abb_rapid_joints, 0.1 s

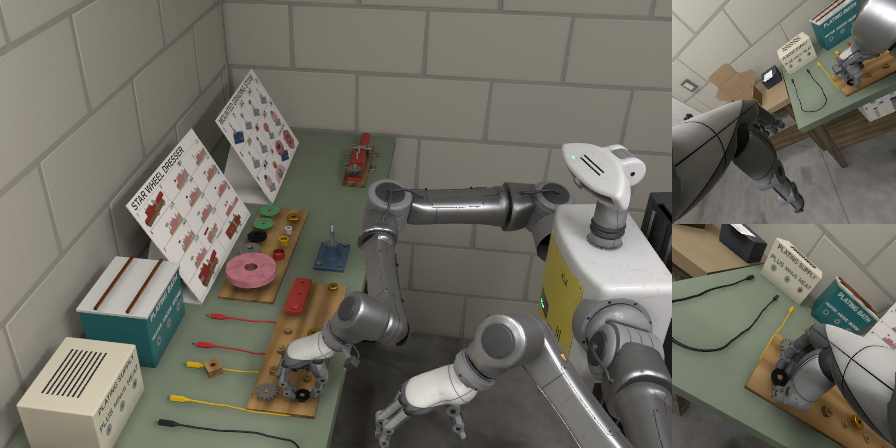R joints 97 17 -85 91 59 -88 107, 662 146 31, 3 -1 -100, 98 -17 3, 25, tips 15 29 134, 25 71 135, 7 70 135, -11 44 64. L joints 18 89 21 138 89 -93 52, 461 403 201, 0 0 -100, -100 0 0, 104, tips 9 10 133, 25 -112 135, 7 -113 135, -11 -113 131. Torso joints 615. Base. Camera 610 1180 1083, -1 -85 -53, -100 2 0
T_ROB_R: MoveAbsJ [96.9,17.0,-85.2,91.1,58.6,-87.5,107.2], vmax, fine, tool0;
T_ROB_R: g_MoveTo 25.0;
T_ROB_R: Set_thumb [15.1,29.4,134.0];
T_ROB_R: Set_index [25.4,71.0,135.4];
T_ROB_R: Set_middle [6.9,70.3,135.4];
T_ROB_R: Set_ring [-10.7,43.7,64.5];
T_ROB_L: MoveAbsJ [18.3,89.3,21.0,137.8,89.0,-93.4,52.3], vmax, fine, tool0;
T_ROB_L: g_MoveTo 103.7;
T_ROB_L: Set_thumb [8.8,9.9,133.1];
T_ROB_L: Set_index [24.9,-112.5,134.8];
T_ROB_L: Set_middle [6.5,-112.5,135.3];
T_ROB_L: Set_ring [-11.4,-113.3,131.3];
Set_torso [615.0];
Set_base [0.0,0.0,0.0];

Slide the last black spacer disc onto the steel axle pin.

T_ROB_R: MoveAbsJ [98.4,18.6,-83.3,92.4,60.2,-89.0,106.0], vmax, fine, tool0;
T_ROB_R: g_MoveTo 10.4;
T_ROB_R: Set_thumb [16.1,38.3,132.1];
T_ROB_R: Set_index [24.5,65.3,133.8];
T_ROB_R: Set_middle [6.8,66.8,134.2];
T_ROB_R: Set_ring [-10.7,44.4,62.8];
T_ROB_L: MoveAbsJ [18.4,89.4,21.0,137.9,89.0,-93.4,52.3], vmax, fine, tool0;
Set_base [0.0,0.1,0.0];
